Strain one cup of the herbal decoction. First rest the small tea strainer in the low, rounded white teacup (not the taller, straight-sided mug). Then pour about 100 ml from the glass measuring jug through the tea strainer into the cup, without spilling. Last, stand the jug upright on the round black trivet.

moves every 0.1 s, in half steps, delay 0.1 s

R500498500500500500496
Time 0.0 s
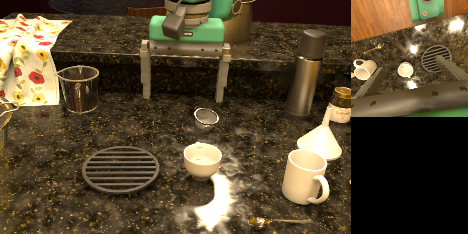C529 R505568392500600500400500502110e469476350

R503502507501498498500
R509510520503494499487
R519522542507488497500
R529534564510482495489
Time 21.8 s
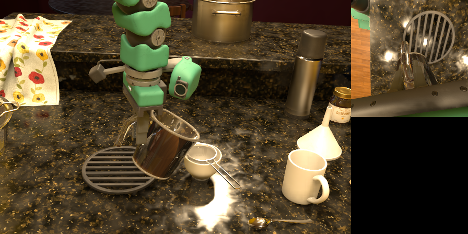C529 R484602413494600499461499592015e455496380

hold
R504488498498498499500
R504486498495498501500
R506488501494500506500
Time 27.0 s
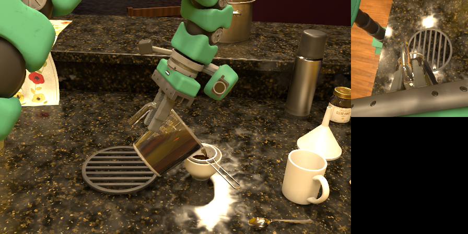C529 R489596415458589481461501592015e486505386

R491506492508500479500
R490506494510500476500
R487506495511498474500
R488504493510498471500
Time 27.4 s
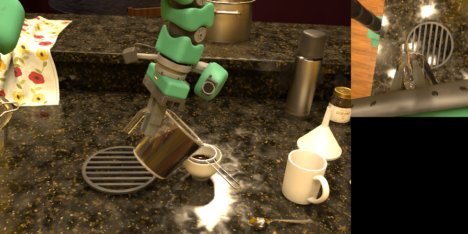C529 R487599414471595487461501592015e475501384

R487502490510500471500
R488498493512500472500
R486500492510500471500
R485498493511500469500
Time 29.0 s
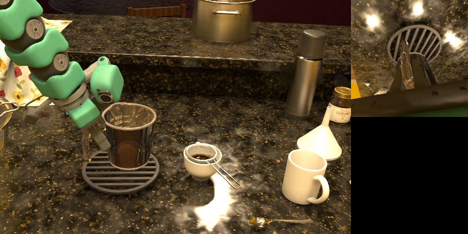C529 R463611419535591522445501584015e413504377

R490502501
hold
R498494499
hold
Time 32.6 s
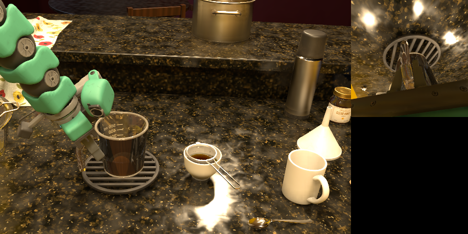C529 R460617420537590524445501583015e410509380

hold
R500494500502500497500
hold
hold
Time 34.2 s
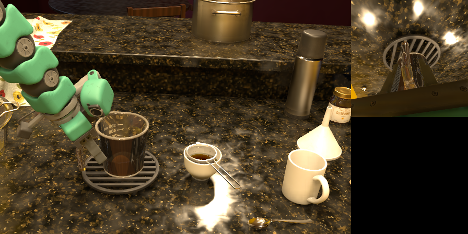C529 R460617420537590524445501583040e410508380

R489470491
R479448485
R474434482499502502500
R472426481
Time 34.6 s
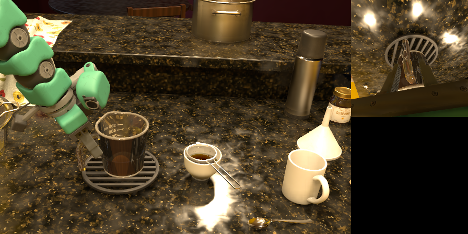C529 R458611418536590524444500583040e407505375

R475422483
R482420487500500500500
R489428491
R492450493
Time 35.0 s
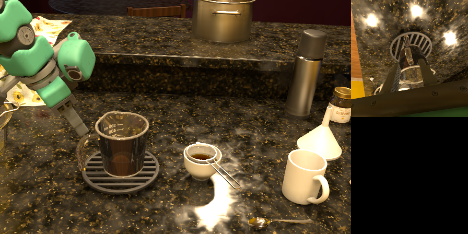C529 R452593415536590524445500583040e399495360

R496472495
R499488497
R501496498
hold
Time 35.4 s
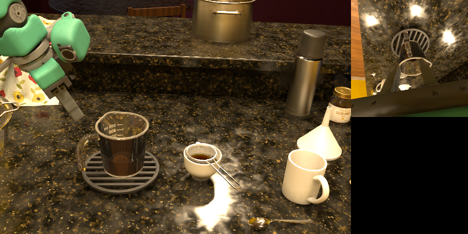C529 R451588414536590524445500584040e398494358

hold
hold
hold
hold
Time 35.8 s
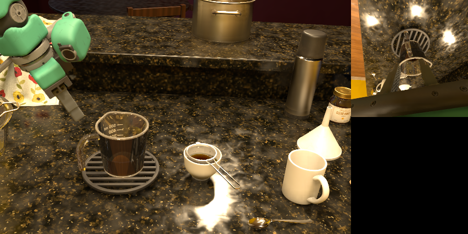C529 R452588414536590523445500584040e398494359

hold
hold
hold
hold
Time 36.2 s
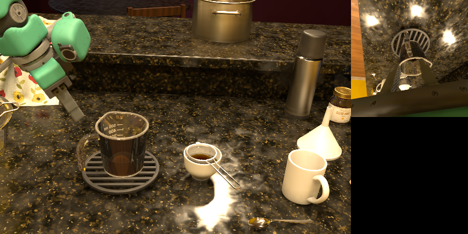C529 R452588414536590523445500584040e398494359

hold
hold
hold
hold
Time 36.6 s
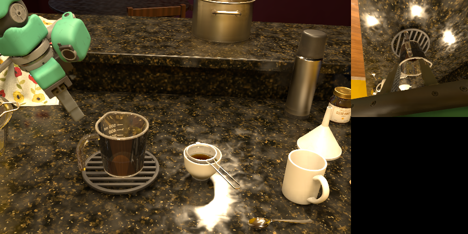C529 R452588414536590523445500584040e398494359

hold
hold
hold
hold
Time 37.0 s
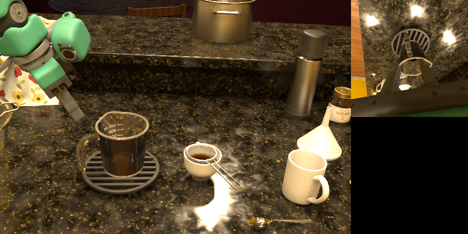C529 R452588414536590523445500584040e398494359

done
